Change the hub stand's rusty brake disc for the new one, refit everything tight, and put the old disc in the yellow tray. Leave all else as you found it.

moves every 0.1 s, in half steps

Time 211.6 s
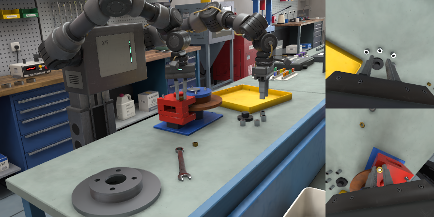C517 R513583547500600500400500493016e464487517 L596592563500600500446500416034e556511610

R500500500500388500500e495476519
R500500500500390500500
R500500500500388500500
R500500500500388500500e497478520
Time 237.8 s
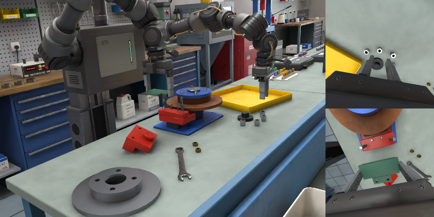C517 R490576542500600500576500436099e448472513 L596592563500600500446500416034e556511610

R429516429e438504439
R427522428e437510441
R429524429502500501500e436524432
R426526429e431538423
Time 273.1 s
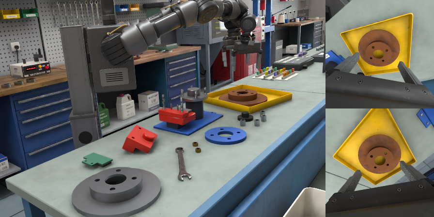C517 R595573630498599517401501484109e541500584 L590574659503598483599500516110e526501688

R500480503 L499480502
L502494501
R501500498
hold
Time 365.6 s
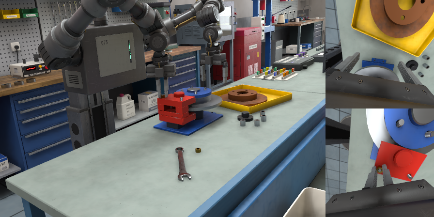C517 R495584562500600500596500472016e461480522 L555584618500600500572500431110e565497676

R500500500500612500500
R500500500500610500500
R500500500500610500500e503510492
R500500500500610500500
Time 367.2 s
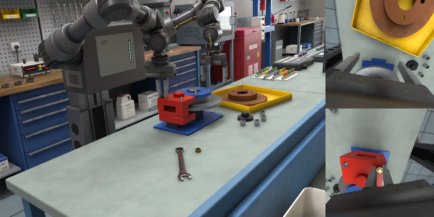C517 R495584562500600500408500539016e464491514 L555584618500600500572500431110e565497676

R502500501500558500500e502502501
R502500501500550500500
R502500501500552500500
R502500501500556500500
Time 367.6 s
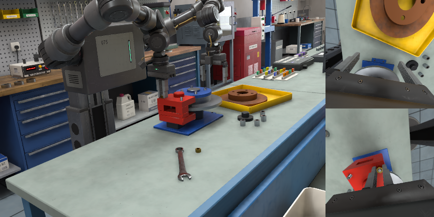C517 R495584562500600500430500572016e464492514 L555584618500600500572500431110e565497676

R502500501500554500500
R500500500500534500500
R500500500500514500500
hold
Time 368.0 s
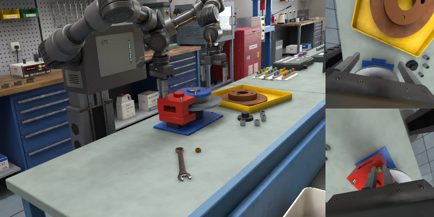C517 R496584562500600500445500584017e464493513 L555584618500600500572500431110e565497676

hold
R500500500500502500514
hold
hold
hold
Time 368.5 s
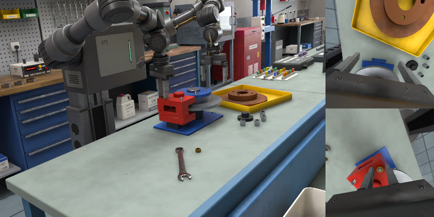C517 R496584562500600500446500584031e464493513 L555584618500600500572500431110e565497676

hold
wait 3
R498484499
R498468499
R502458491500496500500
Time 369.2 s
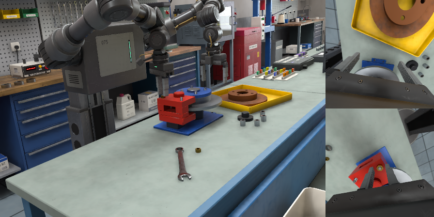C517 R496581562500600500446500584031e463491513 L555584618500600500572500431110e565497676

R509460479500490500500
R519476456500480500500e474478487
R526492434500470500500
R534498415500462500500
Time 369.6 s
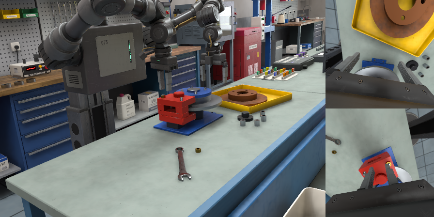C517 R499575553500600500435500576031e458487511 L555584618500600500572500431110e565497676

R538502406500456500500
R541508402500454500500
R541516402500452500500
R539532408498452499500e503516490
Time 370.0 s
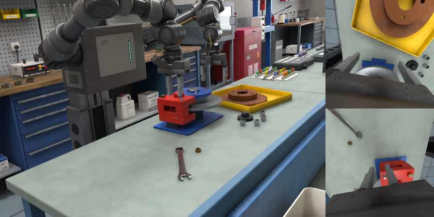C517 R508577532500600501413499550031e455489506 L555584618500600500572500431110e565497676

R537548414498452499500e511524493
R534560420498452499500e518536494
R532568423498452499500e522544494
R531572425498454499500e524546498
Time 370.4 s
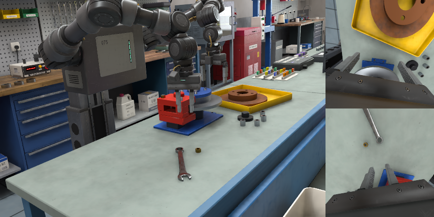C517 R516588515500600500401500516031e458496504 L555584618500600500572500431110e565497676

R532570426501454498500e525556497
R529564437501458498500e523564493
R522558449498466499500e521564493
R512548469498480499500e514550495
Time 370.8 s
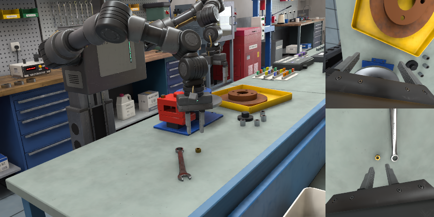C517 R522602500500600501401500486031e463509503 L555584618500600500572500431110e565497676

R505538487498492499500
R502524497
R502512501
R500506503
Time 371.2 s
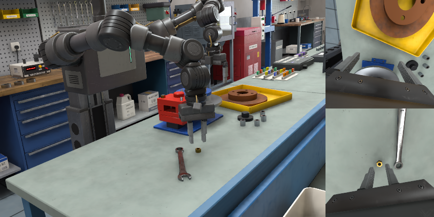C517 R523608499500600500402500483031e465514503 L555584618500600500572500431110e565497676

hold
R500502500500498500500
hold
R500500500500500500500
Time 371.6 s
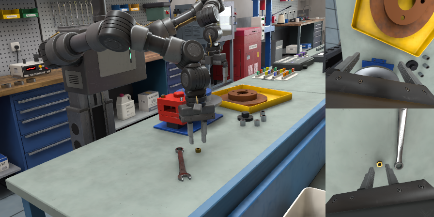C517 R523608499500600500402500482031e465514503 L555584618500600500572500431110e565497676

hold
R500502500
R500508500
R500516497e501518496
R500524497e502528494
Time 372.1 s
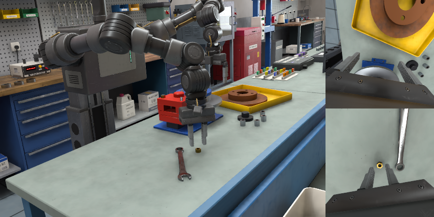C517 R523611498500600500402500482031e465516503 L555584618500600500572500431110e565497676

R500528497e501530493
R500526497e501524496
R498520499e501516498
R500510500e502504501
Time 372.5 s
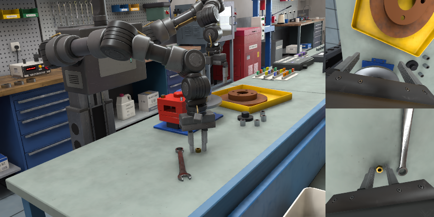C517 R523616498500600500402500482031e466521502 L555584618500600500572500431110e565497676

Re502500501
hold
R500500500500500500477
hold
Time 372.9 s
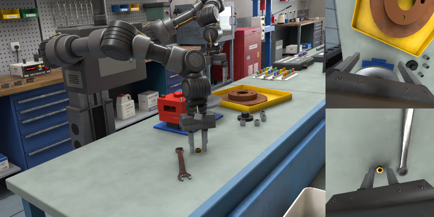C517 R523616498500600500402500482026e466521502 L555584618500600500572500431110e565497676

hold
hold
hold
hold
R499484502
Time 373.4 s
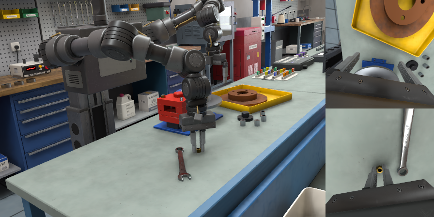C517 R523616498500600500402500482016e466521502 L555584618500600500572500431110e565497676

R498468503500496500500
R496454515500482500500
R494446531500464500500
R491436547500444500500
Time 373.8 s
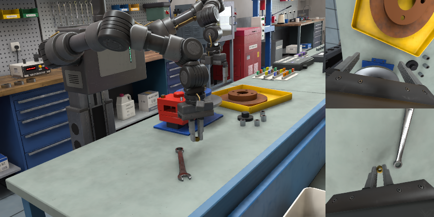C517 R522605503501600500407500463016e464514502 L555584618500600500572500431110e565497676

R488432561502428501500
R487430569502420501500
R486426570500416500500e489422530
R486424573500412500500e487420536
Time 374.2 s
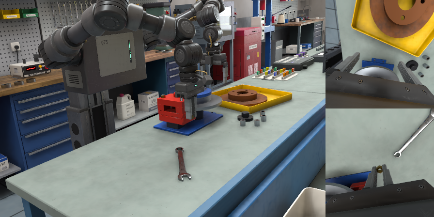C517 R519590517500600499445500417016e462498507 L555584618500600500572500431110e565497676

R486426573502414501500e488426541
R485430575502414501500e487430543
R485436575502414501500e487436546
R487446579502418501500
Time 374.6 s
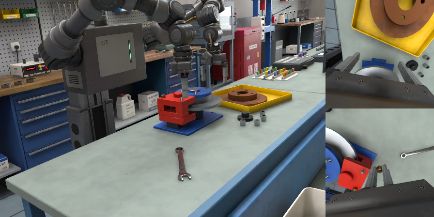C517 R516575534500600500507500400016e459482516 L555584618500600500572500431110e565497676

R487460579502424501500
R488476564500440500500
R490490545501460498500
R495506526503476500500
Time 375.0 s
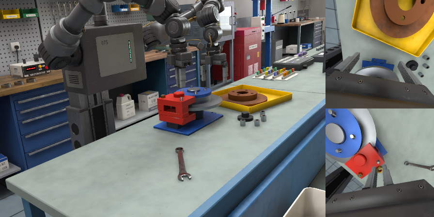C517 R513571547501600500546500411016e458475524 L555584618500600500572500431110e565497676

R498518509502490501500
R500520503
R500516500500500500500
R500512500
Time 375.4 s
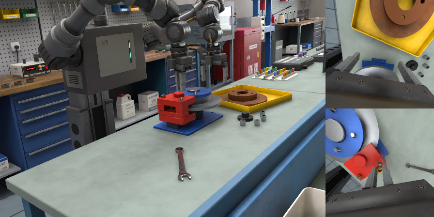C517 R513575547500600500548500412016e460477524 L555584618500600500572500431110e565497676

R498508499
hold
R500502500
R500502500
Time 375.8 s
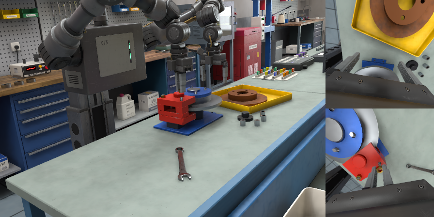C517 R513576547500600500548500412016e460478523 L555584618500600500572500431110e565497676

hold
hold
hold
R500508500
R500514500
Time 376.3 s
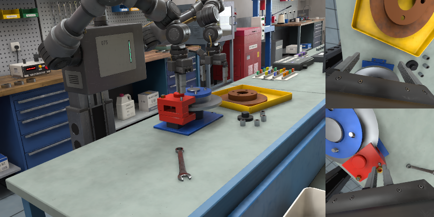C517 R513577547500600500548500412016e460479523 L555584618500600500572500431110e565497676

R500518503
R500518503
R500516500
R500514500
